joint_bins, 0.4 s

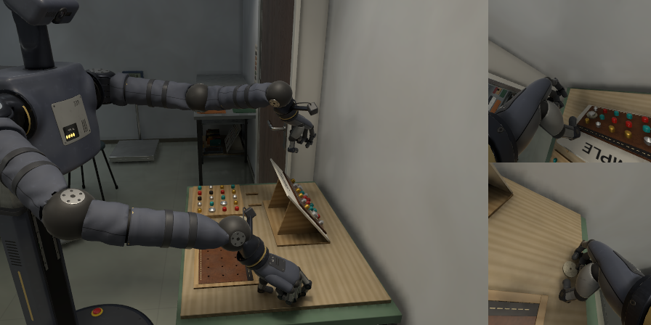R joints 68 26 -83 53 -118 38 -145, 738 -184 9, 2 15 -99, 100 5 3, 29, tips 16 17 107, 16 77 108, 6 44 75, -10 40 66, -21 39 60. L joints 82 13 -64 46 30 -98 80, 738 234 213, 0 1 -100, -53 -85 -1, 29, tips 16 -17 107, 16 -78 108, 6 -44 74, -10 -40 66, -21 -39 60. Torso joints 737. Base. Camera 782 -857 625, -19 90 -39, 98 21 1

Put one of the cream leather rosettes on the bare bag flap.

128 127 128 125 130 127 125 67 128 131 128 128 125 128 128 128 128 128 128 128 128 128 128 128 128 128 127 128 128 128 77 128 128 128 128 128 128 128 128 128 128 128 128 128 128 128 128 128 128 128
